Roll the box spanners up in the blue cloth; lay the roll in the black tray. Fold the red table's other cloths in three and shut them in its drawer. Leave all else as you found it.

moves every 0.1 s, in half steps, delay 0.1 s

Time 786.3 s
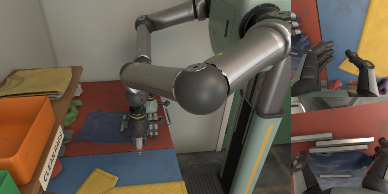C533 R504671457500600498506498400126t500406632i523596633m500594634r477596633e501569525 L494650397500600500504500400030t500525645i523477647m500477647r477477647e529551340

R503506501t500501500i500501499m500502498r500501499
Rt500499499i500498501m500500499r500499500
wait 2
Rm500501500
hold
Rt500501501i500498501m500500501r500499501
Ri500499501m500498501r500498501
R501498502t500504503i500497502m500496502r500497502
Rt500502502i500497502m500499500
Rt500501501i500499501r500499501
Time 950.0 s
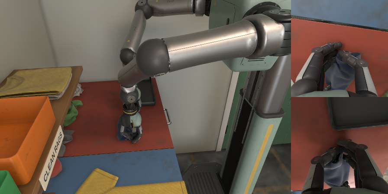C533 R481672485500600500600500505000t500494642i523502643m500512646r477504644e501552540 L484672433500600500401500487000t500505641i523498643m500488646r477495644e509552381

Rt500514492 Lm500513496
Rm500488496 Lt500487494
hold
Lt500487493
Li500501500m500514496r500506498
hold
Lt500487493
Lr500506497
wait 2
R502500499 L502502499
R500498500 L500500500
R497494499 L500498500
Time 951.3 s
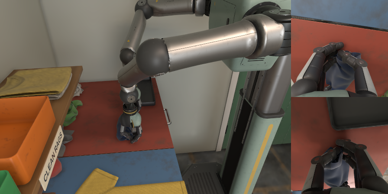C533 R481672485500600500600500505000t500494642i523500642m500512646r477504644e501552540 L484672433500600500401500487000t500504642i523502642m500488647r477497644e509552381

R497492497 L498494501m500515495
R495490497i500499500 L496492501t500486493i500501500
R495488497t500513493r500495498 L496490501
R495486497 L496488501
R497488497 L496488499m500516494r500506498
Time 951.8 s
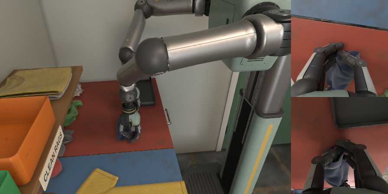C533 R480670485500600500600500505000t500495642i523499642m500513646r477503644e501551539 L483671433500600500401500487000t500503642i523502643m500487648r477497644e508551381

R497488497t500513493m500486495 L496488499500502500500m500517494
R495488497 L496488499t500486492i500501500
R495488497 L494488502
R497490497 L496490501
R495488497 L496488501
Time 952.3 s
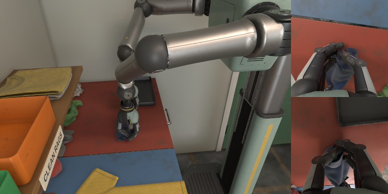C533 R478667484500600500600500505000t500496642i523499642m500513647r477503644e501549539 L481668434500600500401500488000t500503642i523503643m500487648r477498644e508550382

R495488497t500513493i500499500 L496488501r500506497
R495488497 L496488501m500518493
R497488499t500513493 L496490499
R497490499500498500500m500485495r500497499 L496490499
R497490499 L498490501500502500500
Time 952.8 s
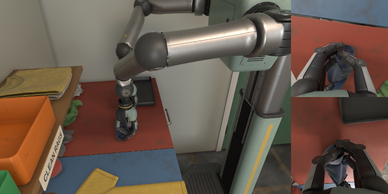C533 R476665484500600500600500504000t500496642i523498642m500513647r477501643e500548539 L480666434500600500401500488000t500503642i523503642m500487648r477498644e508548382

R497492499t500513493r500497499 L498490501
R499492498i500499500m500484494r500497499 L498492501
Rr500497499
Rt500512493m500483494r500497499
hold
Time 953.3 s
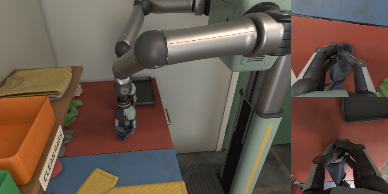C533 R475663483500600500600500505000t500498641i523498642m500514648r477500643e500547539 L478664434500600500401500489000t500503642i523503642m500487648r477499644e508547382

Rr500497499
Rt500512493
Ri500499500m500482493r500497499
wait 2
Rt500512493
hold
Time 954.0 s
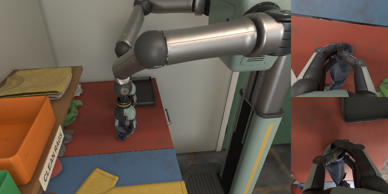C533 R475663483500600500600500505000t500499641i523496642m500514648r477498643e500547539 L478664434500600500401500489000t500503642i523503642m500487648r477499644e508547382

hold
R500496500 L502494499
R500492500 L502492499
R503488501 L502488499
R504486501 L504486501
R502486499 L504486501
R502484499 L502486499
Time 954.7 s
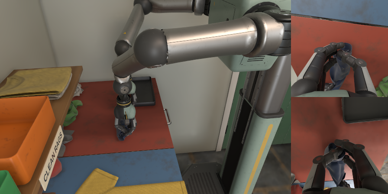C533 R475661483500600500600500505000t500499641i523496642m500514648r477498643e500546539 L479662434500600500401500489000t500503642i523503642m500487648r477499644e508546382

R503482501 L502484499
R503482501 L502482499
R502484499502500499500 L503482501
R502484499 L503482501
R502484499 L503482501
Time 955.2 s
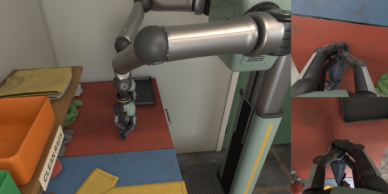C533 R475658484500600500600500505000t500499641i523496642m500515648r477498643e500544540 L479659434500600500401500489000t500503642i523503642m500487648r477499644e508544381

R503482501 L502482499
R503482501 L502482499
R503484501 L502484499
R503486501 L504484501
R502486499 L504486501
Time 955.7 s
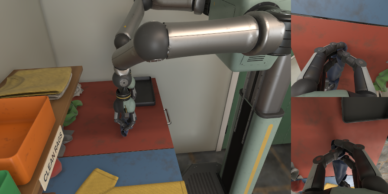C533 R475654484500600500600500505000t500499641i523496642m500515648r477497643e501541541 L478655435500600500401500489000t500503642i523503642m500487648r477498644e508541381

R502486499 L502486499
R502488499 L502488499
R502492499
hold
hold
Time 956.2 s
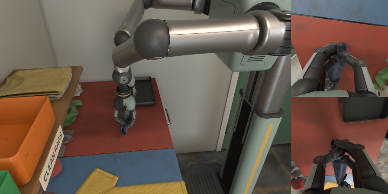C533 R475651484500600500600500505000t500499641i523496642m500515648r477497643e501540541 L479652435500600500401500489000t500503642i523503642m500487648r477498644e508540380

hold
hold
hold
hold
hold
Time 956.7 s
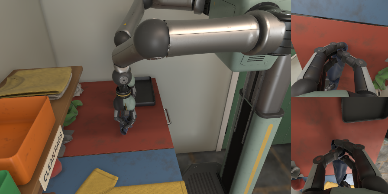C533 R475651484500600500600500505000t500499641i523496642m500515648r477497643e501540541 L479652435500600500401500489000t500503642i523503642m500487648r477498644e508540380

hold
hold
hold
hold
hold
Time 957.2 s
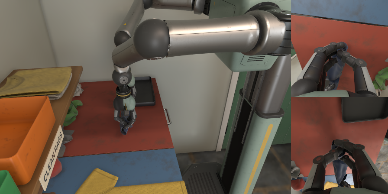C533 R475652484500600500600500505000t500499641i523496642m500515648r477497643e501540541 L479652435500600500401500489000t500503642i523503642m500487648r477498644e508540380

hold
hold
hold
hold
hold
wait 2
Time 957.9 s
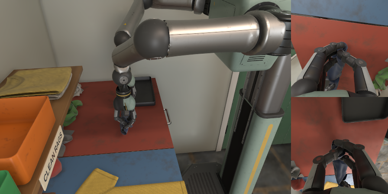C533 R475652484500600500600500505000t500499641i523496642m500515648r477497643e501540541 L479652435500600500401500489000t500503642i523503642m500487648r477498644e508540380

hold
hold
hold
hold
hold
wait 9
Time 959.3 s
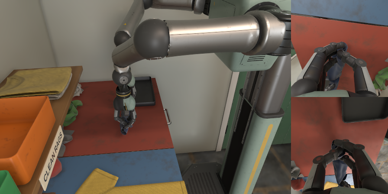C533 R475652484500600500600500505000t500499641i523496642m500515648r477497643e501540541 L479652435500600500401500489000t500503642i523503642m500487648r477498644e508540380

hold
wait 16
R504494505501498502500 L503494503
R503490509503498501500 L503490509503500501500
R503488516504500501500 L505488515
R504486518504500501500 L504486518504500501500
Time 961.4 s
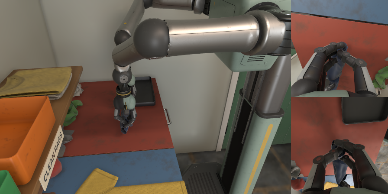C533 R475650486500600502600500506000t500499641i523496642m500515648r477497643e501539542 L479651437500600501401500489000t500503642i523503642m500487648r477498644e508539381

R504486520506500500500 L504486520504500501500
R504484520506500500500e500484494 L504484520504500501500
R505484522506500500500 L505484522504500501500e499494509
R505484522506500500500 L505484522506500500500e499488509
R505486522506500500500 L505486522e498494507
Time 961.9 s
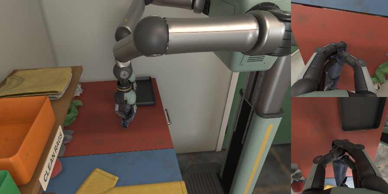C533 R475647491500600507600500506000t500499641i523496642m500515648r477497643e502535543 L479648442500600504401500489000t500503642i523503642m500487648r477498644e508538382

R506488523506500500500 L507488521504500501500
R506490523506500500500 L506490523504500501500
R506492523506500500500 L506494523506500500500
R506496525506500500500 L506496525506500500500
R504496524506500500500 L506496525504500501500
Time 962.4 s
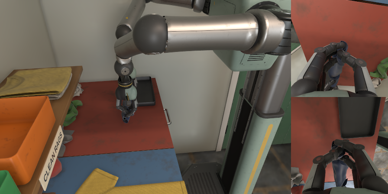C533 R476645498500599513600499506000t500499641i523496642m500515648r477497643e503533545 L480646449500600509401501489000t500503642i523503642m500487648r477498644e508538384

R506496523506500500500 L506496525504500501500
R506498525506500500500 L506496523504500501500
R506498525506498500500 L506498523504500501500
R504498526506500500500 L506498525507500502500
R504498524506500500500 L506498525
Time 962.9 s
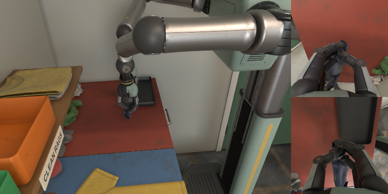C533 R477645505500598518600499507000t500499641i523496642m500515648r477497643e503532547 L481646456500599512401501489000t500503642i523503642m500487648r477498644e507539387

R506496523506500500500 L508496523504500501500
R506496525506500500500 L508496523504500501500
R506498525506500500500 L506496523506500500500
R506498523506500500500 L506498523
R506498523507500502500 L506498523504500501500
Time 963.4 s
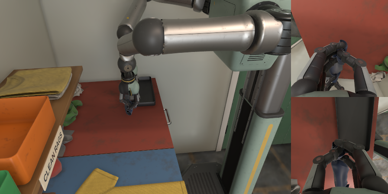C533 R478645513500597524600498506000t500499641i523496642m500515648r477497643e504532549 L482646464500599517401502489000t500503642i523503642m500487648r477498644e507542390

R506496523507500502500 L506498525506502500500
R506496525506500500500 L506496525506502500500
R506496525506500500500 L506496525505500503500i500501499
R506498523506500500500 L506496523505500503500
R506498523506500500500 L508498523504500501500
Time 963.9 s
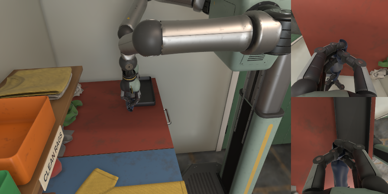C533 R479645520500596529600498506000t500499641i523496642m500515648r477497643e505532550 L483646471500598521401502490000t500502642i523504642m500487648r477498644e507543392

R504498524506500500500 L508498523504500501500
R504496524506500500500 L508496523506500500500e496502514
R506496525506500500500 L506496523506500500500
R506498525506498500500 L506498525
R506498523506498500500 L508500525504500501500
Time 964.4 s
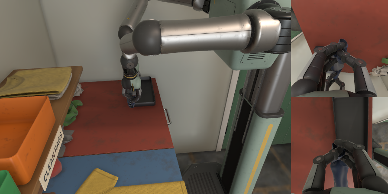C533 R479645527500594534600497506000t500499641i523496642m500515648r477497642e506531552 L484646478500597525401502490000t500502642i523504642m500487648r477498644e506544396

R506496523504500501500 L506496523506500500500
R506496523504500501500 L505496522506500500500
R506498523506500500500 L506496523504500501500
R506498523506500500500 L506496525504500501500
R506498525506500500500 L506496525507500502500
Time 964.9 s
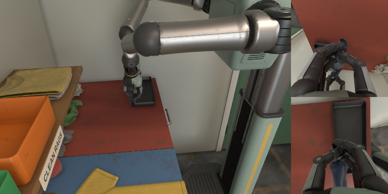C533 R480646534500592539600497507000t500499641i523496642m500515648r477497642e507531554 L485647485500596528401503490000t500502642i523504642m500487648r477498644e506546399

R506496525506500500500 L508496523
R506496523506500500500 L508498523504500501500
R504498524507500502500 L506498523506500500500
R504498524507500502500 L506496523
R506498523506500500500 L506496523504500501500
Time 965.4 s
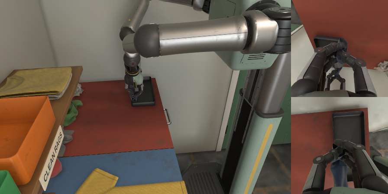C533 R481646541500590544600497506000t500499641i523496642m500515648r477497642e508532556 L486647492500594533401504490000t500502642i523504642m500487648r477498644e507548403

R506496523506500500500 L508496523506502500500
R506496525506500500500 L508496523
R506496525506500500500e502496499 L506496523505500503500
R506498525506500500500 L506498523507500502500e500504513
R506498523506500500500 L508496523e502500514
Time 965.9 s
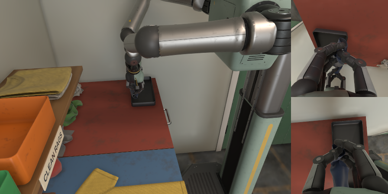C533 R482646549500587549600496506000t500499641i523496642m500515648r477497642e509531557 L487647500500593537400503491000t500502642i523504642m500487648r477498644e507550407

R505496522506500500500 L506494523504500501500
R506498523506500500500 L508498523504500501500
R506498523506500500500 L506498523506500500500
R506498523506500500500 L505496522506500500500
R504496520506500500500 L506496517504500501500
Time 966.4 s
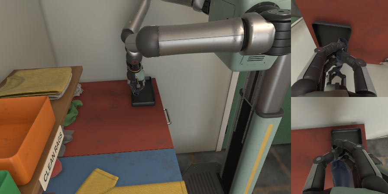C533 R483646555500585553600496506000t500499641i523496642m500515648r477497642e509532559 L488647507500591540400504492000t500502642i523504642m500487648r477498644e508551411

R505496515504500501500 L505496515
R504498511504500501500 L504496511503500501500
R504498507 L504496505
hold
hold
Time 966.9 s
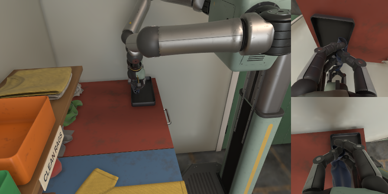C533 R483646559500583556600495506000t500499641i523496642m500515648r477497642e510532559 L489647510500591542400504492000t500502642i523504642m500487648r477498644e508552413

R501496497
hold
hold
hold
hold
hold
